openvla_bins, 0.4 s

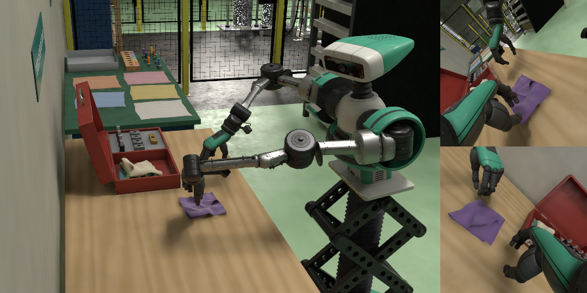R -21 73 1942, -3 91 41, -92 13 -36, 43, tips 15 18 124, 24 76 125, 6 76 125, -10 40 66, -21 39 59. L -74 175 1740, -3 85 52, -2 52 -85, 19, tips 15 -30 124, 24 -64 125, 6 -64 125, -10 -40 66, -21 -39 60. Base. Camera 951, 2 -91 -41

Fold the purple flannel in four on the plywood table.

128 128 128 128 128 128 116 128 128 128 128 128 128 128 128 128 128 128 128 128 128 128 127 129 129 128 125 127 38 128 124 128 128 132 128 128 131 128 128 128 128 128 128 128 128 128 128
